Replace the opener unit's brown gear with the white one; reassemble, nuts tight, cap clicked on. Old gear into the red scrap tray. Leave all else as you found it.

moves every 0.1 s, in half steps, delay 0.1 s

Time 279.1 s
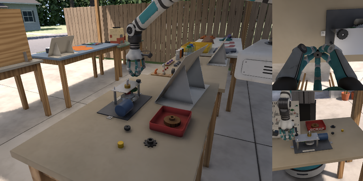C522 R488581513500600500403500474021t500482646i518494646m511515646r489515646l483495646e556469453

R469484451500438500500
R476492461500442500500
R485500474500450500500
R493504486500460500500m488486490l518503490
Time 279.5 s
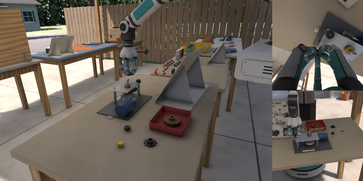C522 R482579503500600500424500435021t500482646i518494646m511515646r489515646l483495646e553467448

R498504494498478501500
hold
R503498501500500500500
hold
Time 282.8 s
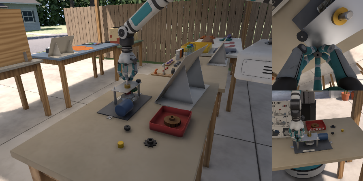C522 R481585502500600500421500562021t500482646i517494646m511515646r490515646l482495646e552471449

R503500501498610501500
R504498499500608500500
R503500501500608500500
R503500501500610500500
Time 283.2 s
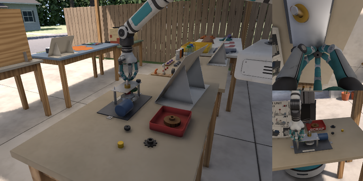C522 R481586502500600500490500599021t500482646i517494646m511515646r490515646l482495646e552471449

R503498501500610500500
R503500501501608502500
R503500501501608502500
R503500501500610500500
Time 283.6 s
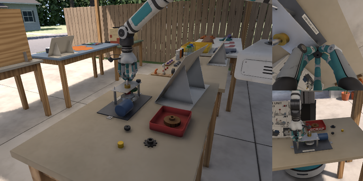C522 R481585502500600500564500577021t500482646i517494646m511515646r490515646l482495646e552471449

R503500501498610501500
R503500501500610500500i484508490r510485490l518503490
R503500501500610500500t500508496i489505494m493490494r507490494l512502494
R503500501500608500500t500502499i497501499m498498499r502498499l503501499
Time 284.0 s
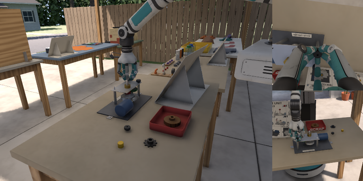C522 R481586502500600500600500506021t500481646i518494646m511515646r489515646l482495646e552472449

R503500501501602502500t500499500i500499500m500501500r500501500l499500500
R503500501500566500500i501500500m500501500
Rt500499500m500501500
Rt500499500i501500500m500501500r499500500l500499500
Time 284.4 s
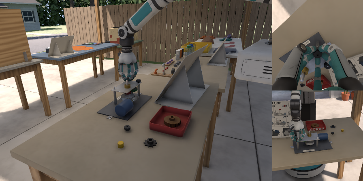C522 R481586502500600500591500459025t500480647i519493647m512517647r489516647l480495647e552472449

Rt500496500i504499500m502503500r498503500l497498500
Ri505499499r497504499l496498499
R503498501501486502500i503499499r498503499
R503496501501448502500i502500500m501501500r498502500l498499500
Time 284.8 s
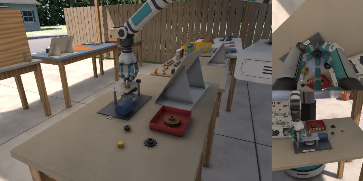C522 R481586502500600500593500462032t500476647i523492646m514519647r486519646l477493646e552472449

R503496501500412500500
R504498499500398500500
R504498499500394500500t500499500
R503496501500394500500
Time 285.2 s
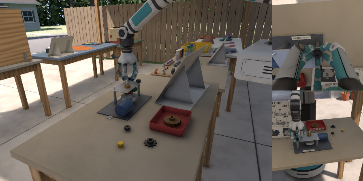C522 R481586502500600500595500531033t500476647i524492646m514520647r486520646l476493646e552471449

R503498501500394500500m501501500
R502498499500394500500
R503498501500394500500
R503498501500394500500
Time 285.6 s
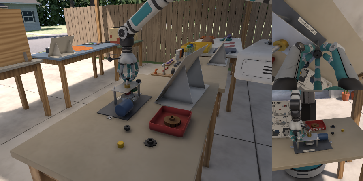C522 R481586502500600500546500589034t500475647i524492646m515520647r486520646l476492646e552471449

R504498499500394500500
R504498499500394500500
R503498501500394500500
R503498501500394500500
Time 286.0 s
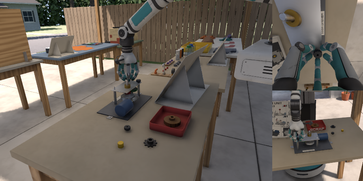C522 R481586502500600500470500595034t500475647i524492646m515521647r485520646l476492646e552471449

R503498501500394500500
R503496501500394500500
R503498501500394500500
R503498501500396500500
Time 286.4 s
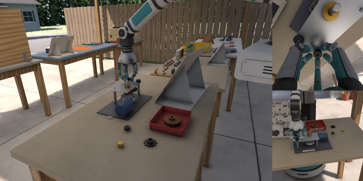C522 R481586502500600500412500547034t500475647i524492646m515521647r485520646l476492646e552471449

R504498499500396500500
R503498498500394500500
R502498499500394500500
R503498501500394500500
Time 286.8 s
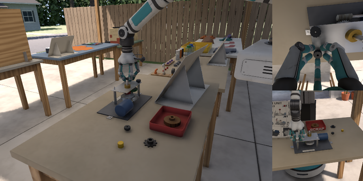C522 R481586502500600500404500472034t500475647i524492646m515521647r485520646l476492646e552472449

R503496501500394500500
R503496501501394502500
R503498501501394502500
R504498499500394500500
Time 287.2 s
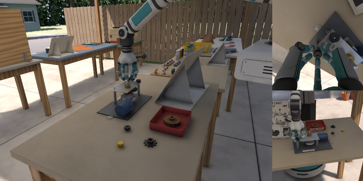C522 R481586502500600500452500412034t500475647i524492646m515521647r485520646l476492646e552471449

R504498499500394500500
R503498501500394500500
R503498501500394500500t500504500i497501500m498497500r502498500l503501500
R503498501501394502500t500505500i496501500m497496500r502497500l505501500
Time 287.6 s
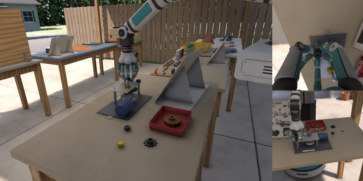C522 R481586502500600500528500404033t500476647i523492646m515520647r486520646l477493647e552472449

R503496501501410502500t500505500i496501500m497496500r502497500
R503496501500450500500t500505500i496501500m497496500r502496500l505501500
Rt500505500i496502500m497496500r502496500l502501500
Rt500501500i496502500m500499500r503496500l500501500
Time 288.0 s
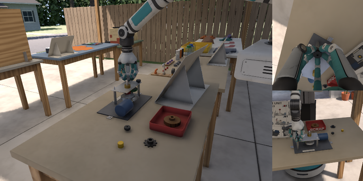C522 R481585502500600500564500423024t500481647i519494647m512517647r488517647l481493647e552472449

Rt500500499i498501500r500501500
R503500498500516500500t500507497i493502497m495492496r505494496l509503496
R503500498500556500500t500512494i487504492m490486491r509488492l516506491
R503500501500590500500t500514493i484506490m488485490r510485490l519506490
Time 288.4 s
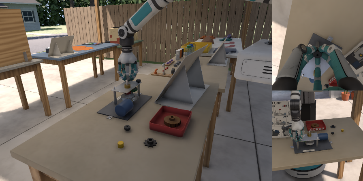C522 R481586502500600500550500413022t500482647i517493647m512515647r489516646l482494647e552471449

R503498501500604500500t500515492i483507489m487484489r510484490l519506489
R504498499500606500500i483507489m487484488r510483489l520506489
R503498501501606502500
R502498499500606500500
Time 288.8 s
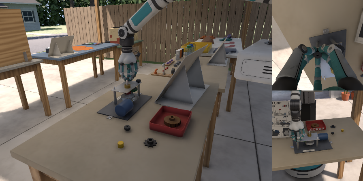C522 R481586502500600500475500403021t500482646i517494646m511515647r489516646l482494646e552471449

R502498499500606500500
R503498501500606500500
R503498501500606500500
R503498501498606501500i483508489r509483489
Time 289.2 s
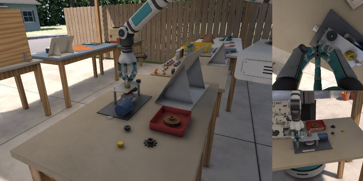C522 R481586502500600500414500448021t500482646i517494646m511515647r489516646l482494647e552472449

R503498501498606501500
R503498501500606500500
R503498501500606500500
R503498501500606500500
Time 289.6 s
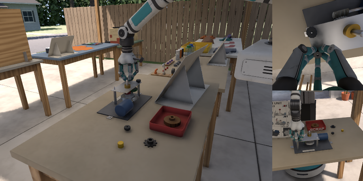C522 R481586502500600500403500524021t500482647i517494646m511515647r489515646l482494647e552471449

R503498501500608500500
R503498501500606500500
R503498501501606502500
R503498501501606502500
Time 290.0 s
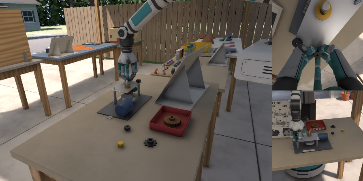C522 R481586502500600500448500585021t500482647i517494646m511515647r489515646l482494647e552471449

R504498502498606501500
R504498502498606501500
R504498502500606500500
R503498501500606500500
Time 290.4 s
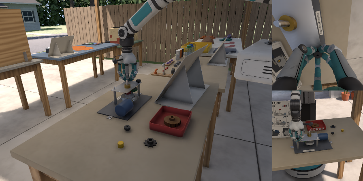C522 R481586502500600500523500597021t500482647i517494646m511515647r489515646l482493647e552472449

R503498501500606500500i483509489r508483489l519506488
R506498501500606500500
R506498501501606502500
R504498499501606502500
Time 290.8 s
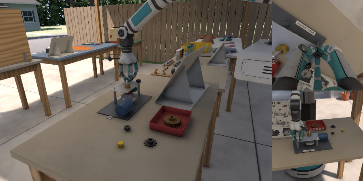C522 R481586502500600500585500553021t500482647i517495646m510515647r488515646l482493646e552471449

R504498499500606500500t500513493i485508490m489485490r508485491l517506490
R504498499500606500500t500506497i493503496m495493496r504493496l508503496
R504498499500606500500t500499500i500499500m500499500r501500500l500500501
R504498499500588500500m500501500r500501500l499500500
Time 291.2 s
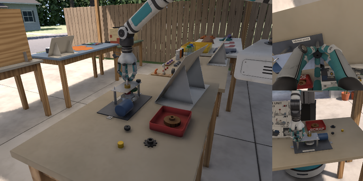C522 R481586502500600500598500478023t500481647i518494646m511516647r488516646l481493647e552471449

R504498499500546500500i501500500m500501500r499500500
Rt500500499m500501499r499500499l500500499
Rt500499499i502501499m501502499r498501499l499499499
R503498501500500500500t500495499i505500499m503504499r496504499l496498499
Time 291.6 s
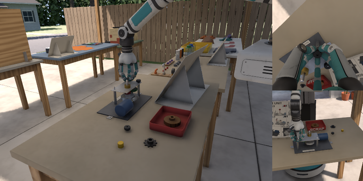C522 R481586502500600500591500459026t500479647i519493646m512517646r487517646l480493647e552471449

R503498501t500494499i506500499m503503500r497504500l495499499
Rt500496500i504499500r498503501l497500500
R503498501500480500500i502499501r500501501
R503498501500440500500t500501501
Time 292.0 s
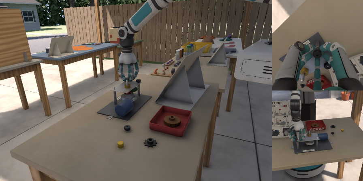C522 R481586502500600500593500464035t500474646i524492646m514520646r484520646l476492646e552472449

R502498499500408500500
R502496499498396501500
R503496501498394501500
R504498502500394500500
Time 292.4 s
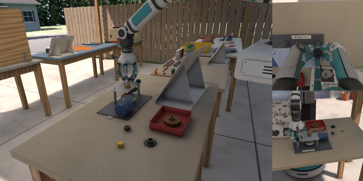C522 R481586502500600500594500534034t500475647i524492647m515520646r485520646l476492646e552472449

R503498501501394502500
R502498499501394502500
R503498501500394500500
R504498499500394500500
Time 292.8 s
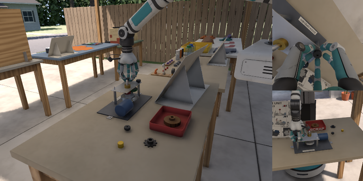C522 R481586502500600500543500590034t500475647i524492647m515520646r485520646l476492646e552471449

R504498499500394500500
R503496501500394500500
R503498501500394500500
R503498501500394500500
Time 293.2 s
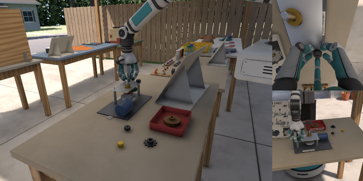C522 R481586502500600500467500594034t500475647i524492647m515520646r485520646l476492646e552471449

R504498499500394500500
R504498499500394500500
R503498501500394500500
R503498501500394500500
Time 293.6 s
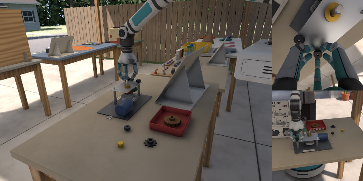C522 R481586502500600500410500543034t500475647i524492647m515520646r485520646l476492646e552471449

R503498501500394500500
R503498501501394502500
R503498501501394502500
R503496501502394499500
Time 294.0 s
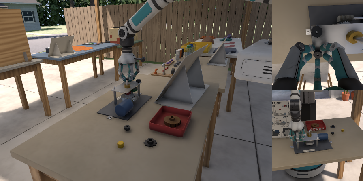C522 R481586502499600500405499467034t500475647i524492647m515520646r485520646l476492646e552471449

R503498501502394499500
R502498499500394500500
R503498498500396500500
R504496499500396500500
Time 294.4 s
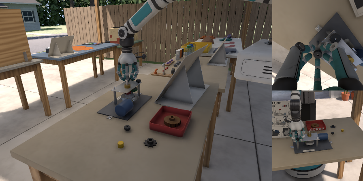C522 R481586502500600500455500411034t500475647i524492647m515520646r485520646l476492646e552472449

R503498501500394500500
R503498501500394500500t500502500i499500500
R503498501501394502500t500505500i496501500m498497500r503497500l504502500
R503496501501394502500t500506500i495502500m497497500
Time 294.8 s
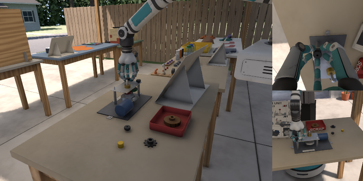C522 R481586502500600500531500405032t500477647i523492647m514519646r485520646l477492646e552471449

R503498501500418500500t500506500i495502500m497496500r503496500l504502500
R504498499500458500500t500506500i495502500m497496500r503496500l504501500
Rt500501499i495502500m497496500r503496500l504501500
Rt500500499i495502500m501500500r500501500l500500499
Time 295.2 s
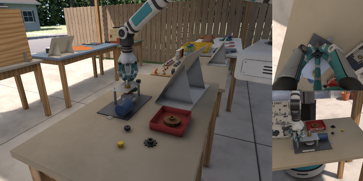C522 R481586502500600501564501423024t500481648i518494647m512516647r488517647l480493647e552471449

R503500498t500506498i496501498m498496498r503496498l504502498
R502500499500524500500t500512495i489503494m493490494r507490494l511504494
R502500499500564500500t500517492i483506489m489485490r512484490l518506490
R503498498498594501500t500517491i481507488m487483488r512482488l520506489
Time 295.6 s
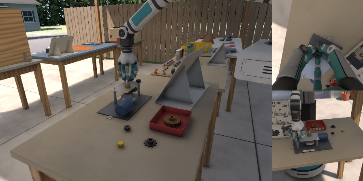C522 R481586502500600501547501412022t500483647i517494647m512515647r489516647l482494646e552471449

R503498498498606501500l519505489
R503498498500608500500l518505490
R502498499500606500500i482508488r510482488
R502498499498606501500
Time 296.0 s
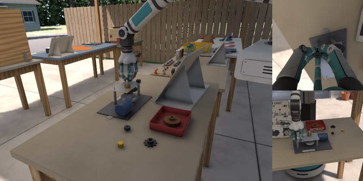C522 R481586502500600501471501404021t500483647i516494646m511515646r489516647l482494646e552471449

R502498499498606501500
R502498499500606500500
R502498499500606500500
R503498501500606500500
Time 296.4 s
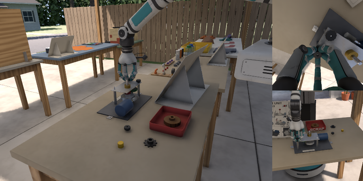C522 R481586502500600500412500452021t500483647i516494646m511515646r489516647l482494646e552471449

R501498502498606501500
R501498502498606501500
R501498502501606502500
R501498502501606502500
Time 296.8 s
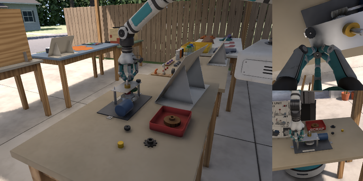C522 R481586502500600500404500527021t500483647i516494646m511515646r489516646l482494646e552472449

R501498502500606500500
R502498503498606501500
R504498502500606500500
R504498502501606502500i483509488r510482488l517507490
